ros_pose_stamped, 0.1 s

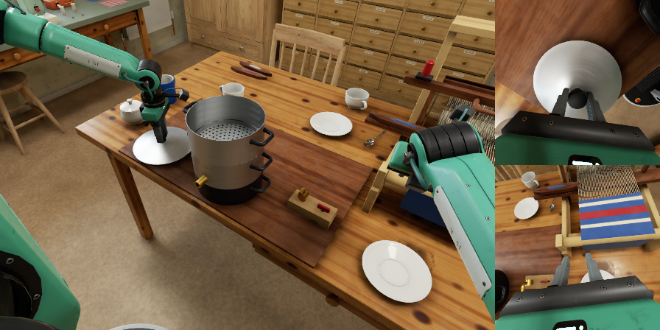R 720 -329 220, 61 12 -78, 18 -98 -1, 32. L 573 365 57, 0 1 -100, -81 -58 0, 34. Base. Camera 161 -357 661, 55 48 -68, 65 -76 0
right_pose: {position: {x: 0.7197, y: -0.3287, z: 0.2200}, orientation: {x: -0.940, y: -0.082, z: -0.328, w: 0.034}}
right_gripper: {position: 0.0316}
left_pose: {position: {x: 0.5735, y: 0.3646, z: 0.0575}, orientation: {x: -0.890, y: 0.456, z: 0.003, w: 0.003}}
left_gripper: {position: 0.0338}
base: {forward: 0.0000, left: 0.0000, turn_left: 0.000}

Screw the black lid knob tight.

right_pose: {position: {x: 0.7205, y: -0.3283, z: 0.2205}, orientation: {x: -0.941, y: -0.082, z: -0.328, w: 0.034}}
left_pose: {position: {x: 0.5736, y: 0.3662, z: 0.0548}, orientation: {x: -0.753, y: 0.658, z: 0.005, w: -0.002}}
left_gripper: {position: 0.0002}
